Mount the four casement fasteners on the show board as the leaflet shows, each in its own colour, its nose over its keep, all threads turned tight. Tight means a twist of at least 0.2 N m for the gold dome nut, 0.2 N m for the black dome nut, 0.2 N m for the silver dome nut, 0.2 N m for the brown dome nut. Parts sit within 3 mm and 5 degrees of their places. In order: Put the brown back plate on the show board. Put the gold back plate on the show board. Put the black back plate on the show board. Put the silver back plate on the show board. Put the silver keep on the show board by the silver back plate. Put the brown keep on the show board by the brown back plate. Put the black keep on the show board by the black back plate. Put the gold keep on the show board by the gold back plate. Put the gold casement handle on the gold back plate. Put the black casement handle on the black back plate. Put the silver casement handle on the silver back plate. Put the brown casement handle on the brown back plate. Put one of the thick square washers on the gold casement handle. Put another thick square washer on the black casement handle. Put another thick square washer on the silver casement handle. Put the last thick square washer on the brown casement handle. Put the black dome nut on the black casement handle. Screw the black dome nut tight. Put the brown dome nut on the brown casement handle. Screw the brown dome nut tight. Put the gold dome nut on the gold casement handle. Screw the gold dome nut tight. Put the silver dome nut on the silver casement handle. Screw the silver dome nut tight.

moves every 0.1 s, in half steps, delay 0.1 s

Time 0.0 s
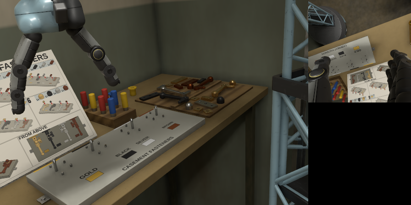C521 R458538385500600500409500458152t500408676i530590678m500590678r470590678e493359394

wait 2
R500498500
Re508502502
Re514504503
Re516506503
Re518504503
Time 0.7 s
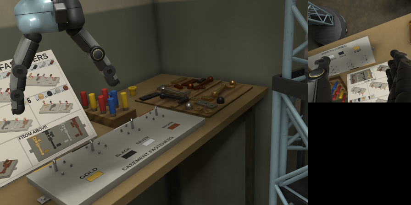C521 R458538385500600500409500458152t500408676i530590678m500590678r470590678e495360395

R502498500e520506505
Re524508505
Re528508506
Re528512506
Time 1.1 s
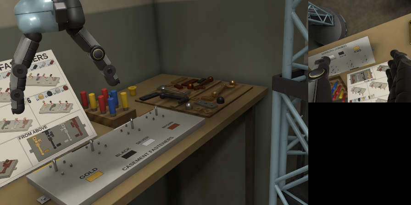C521 R458538385500600500409500458152t500408676i530590678m500590678r470590678e500362396

Re530512508
Re530514508
Re530514508
Re530514508
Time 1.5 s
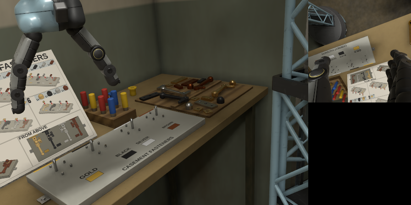C521 R458538385500600500409500458152t500408676i530590678m500590678r470590678e506364398

Re530516508
Re530516508
Re526516506
R500500500e524514505
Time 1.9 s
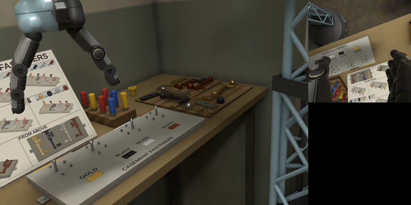C521 R458538385500600500409500458152t500408676i530590678m500590678r470590678e512367399

Re520514505
Re516512505
Re512510505
hold
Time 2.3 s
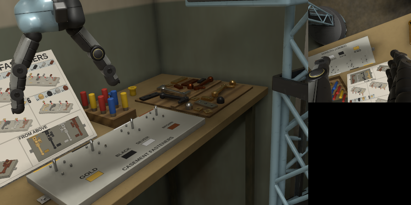C521 R458538385500600500409500458152t500408676i530590678m500590678r470590678e515369400

R500502500
hold
hold
hold
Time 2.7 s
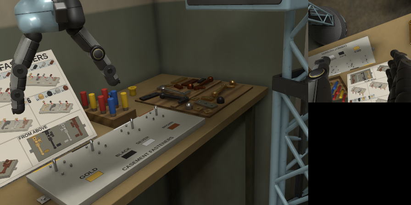C521 R458538385500600500409500458152t500408676i530590678m500590678r470590678e515370400

hold
B498500493
B496500480
R500500502 B492500463
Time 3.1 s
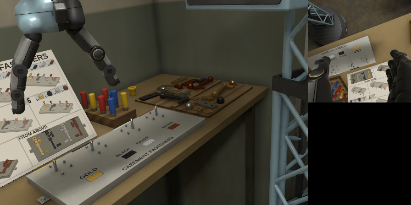C521 R458538387500600500408500460152t500408676i530590678m500590678r470590678e515370401

R500498504 B489501449
B486501438
R502500502 B485501432
B485501431
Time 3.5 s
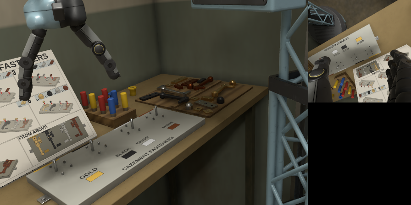C521 R456538405500600500403500475152t500408676i530590678m500590678r470590678e515370410

B486501432
B487501439
B489501449
B492500464
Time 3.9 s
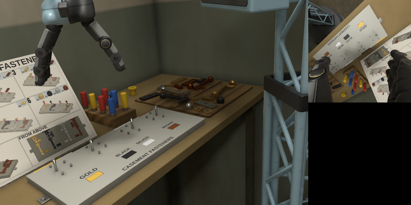C521 R457538425500600500400500493152t500408676i530590678m500590678r470590678e516370419

R500500498 B495500480
R500500498 B495500493
R500500496 B488500499
B475500501
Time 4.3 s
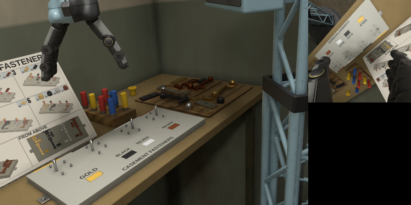C521 R458538427500600500400500496152t500408676i530590678m500590678r470590678e517370419

R500498496 B461500501
B450500501
B442500501
B436500501
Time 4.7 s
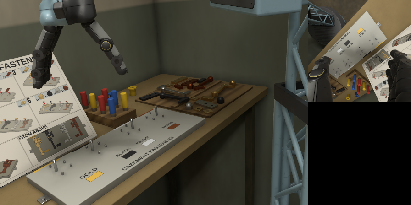C521 R459538408500600500400500496152t500408676i530590678m500590678r470590678e518370400

B433500500
B434500500
B438500500
B445500500
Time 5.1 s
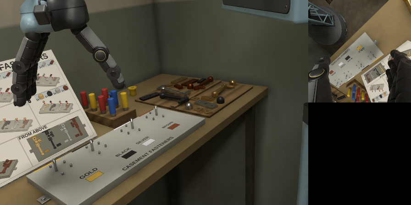C521 R460538381500600500400500496152t500408676i530590678m500590678r470590678e519370373

B455500500
B467500501
B481500501
hold
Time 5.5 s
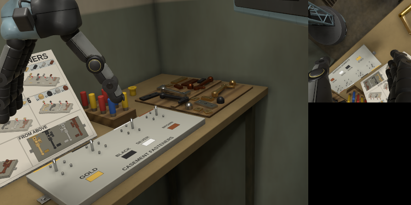C521 R461538366500600500400500496152t500408676i530590678m500590678r470590678e520370358

hold
hold
hold
hold
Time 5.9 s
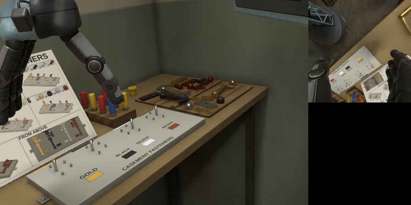C521 R461538366500600500400500496152t500408676i530590678m500590678r470590678e520370358

hold
hold
hold
hold
Ri500502499r500502499
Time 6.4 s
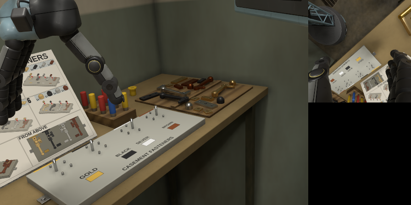C521 R461538366500600500400500496152t500408676i530590678m500590678r470590678e520370358

Ri500510495r500510495
Ri500520490r500520490
Ri500523487r500523487
Ri500524484r500524484
hold
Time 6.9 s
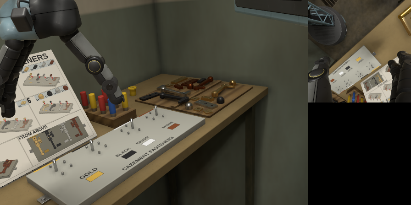C521 R461538366500600500400500496152t500407676i530612667m500590678r470612667e520370358

Ri500509493r500509493
hold
hold
R513500521500496500500t500503500m500497500
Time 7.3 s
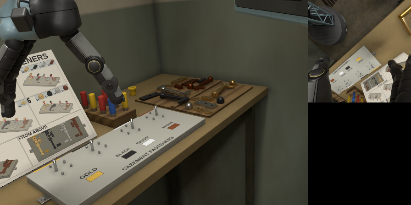C521 R461538366500600500400500496152t500407676i530623658m500590678r470623658e520370358

R527502544500494500500t500507500m500494500
R544504571500490500500t500509500m500491500
R555506588500486500500t500507500m500497500
R566506602500484500500t500507502i500500499m500488503r500500499
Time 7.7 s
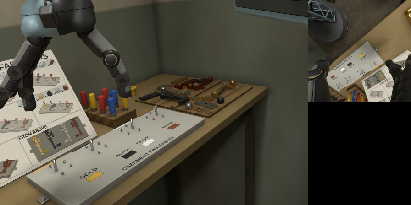C521 R468539379500600500401500489142t500416676i530623659m500582679r470623659e522368368

R571506613500482500500t500498499i500502498m500500499r500502498
R571506617500482500500t500500499m500498499e527492578
R569508612500484500500t500502499e526496572
R567508608500484498500t500510502i500502498m500484502r500502498
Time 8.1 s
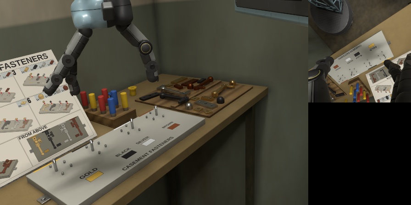C521 R482540402500600500403500476137t500418676i530622659m500578678r470622659e528366384

R567506608500484498500t500500499i500503497m500501500r500503497
R571506613502484500500t500502500i500503497m500498500r500503497e530500570
R573508615502482500500t500498499i500505496m500507498r500505496e523502555
R573508615502482500500e519506549
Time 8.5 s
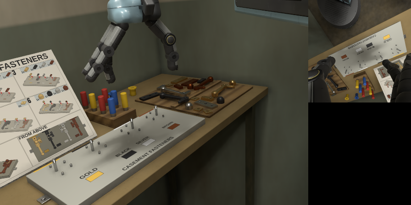C521 R497542424500600500406500465130t500421676i530622659m500575679r470622659e534366399

R569508612500482498500i500503497r500503497e527508558
R567506610500484498500e536510568
R567506610502484500500e544510573
R569506608502484500500
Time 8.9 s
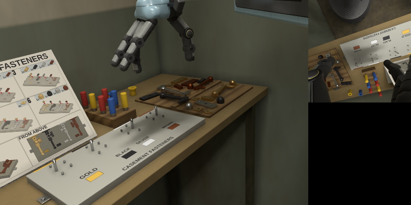C521 R510543447500600500411500453133t500421676i530625657m500578678r470625657e541368413

R569506610502482500500
R571508613500482500500
R573508617500482500500
R575506619500482500500
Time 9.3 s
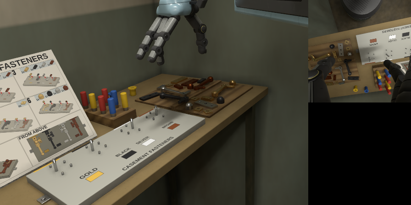C521 R525545470500600499418500442134t500421676i530625657m500578678r470625657e553372429

R573506619502482500500e554524565
R573508617502482500500
R569508610502484500500
R566506604502486500500
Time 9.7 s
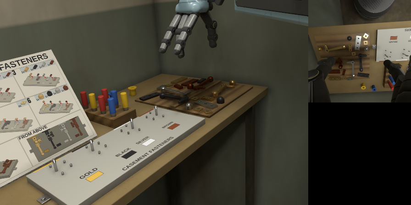C521 R539546494500600500427499432134t500421676i530625657m500578678r470625657e565377443

R555504588502486500500
R544504571502488500500
R531504552500492498500t500499500
R522502537
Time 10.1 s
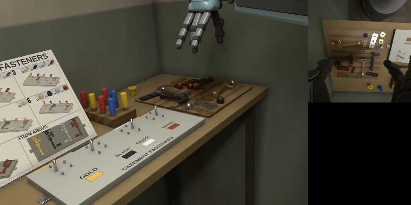C521 R549547509500600500433500426134t500420676i530625657m500578678r470625657e574382451

R513502519502498500500
R506500506
hold
hold
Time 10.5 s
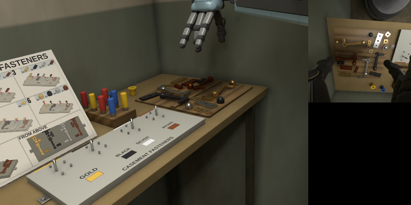C521 R551548512500600500433500425135t500419676i530625657m500578678r470625657e575383452

R500500500
hold
hold
R500498500
Re495504492
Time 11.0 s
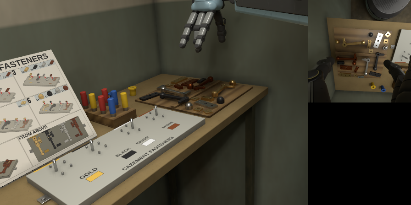C521 R550548512500600500433500426135t500419676i530625657m500578678r470625657e575383452

Re497508488
Re501510486
Re505512484
R500498500e505514480
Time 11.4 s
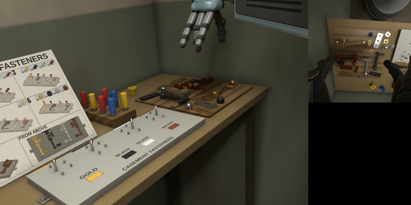C521 R551548512500600500433500426135t500419676i530625657m500578678r470625657e575384449

Re507516478
Re507518478
Re507520478
Re507520478
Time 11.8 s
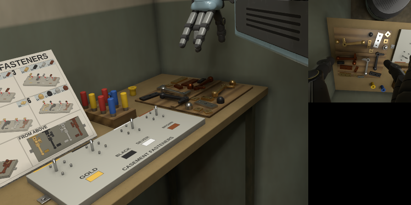C521 R550547512500600500433500426135t500419676i530625657m500578678r470625657e577388444

Re507520478
Re507522478
Re507524478
Re507524476
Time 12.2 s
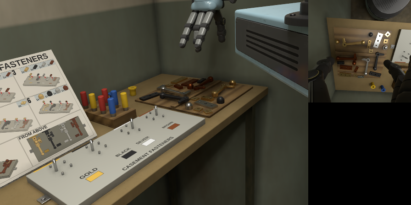C521 R550547512500600501433500426135t500419676i530625657m500578678r470625657e578392440

Re507524478
R500500500e505522482
Re503518486
R500502500e502514492
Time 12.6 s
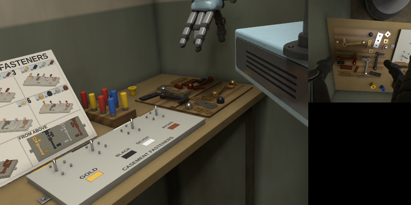C521 R550547512500600500433500426135t500419676i530625657m500578678r470625657e580396436

Re502510494
hold
hold
hold
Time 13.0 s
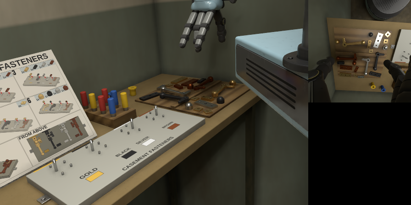C521 R550547512500600500433500426135t500419676i530625657m500578678r470625657e580397435

hold
R500504504500504500500t500503500m500497500
R498508508500508500500t500507500m500493500
R495514512500514500500t500509500m500491500
R495516516500518500500t500510500m500490500
